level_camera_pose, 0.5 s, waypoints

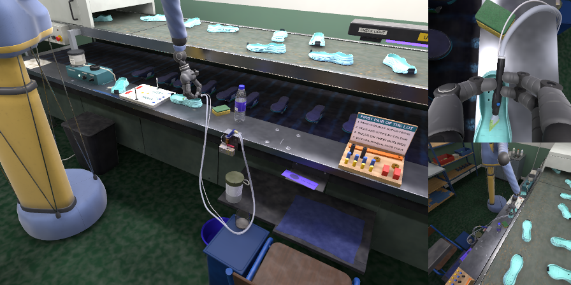R -105 746 1635, 35 92 -19, -55 3 -84, 6, tips 0 -16 158, 15 13 159, -15 12 160. Base. Camera 1562, 0 55 83, 100 -1 0
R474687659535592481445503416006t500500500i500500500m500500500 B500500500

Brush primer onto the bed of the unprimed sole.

R468688662534592478445501417000t500517490i500485491m500485491
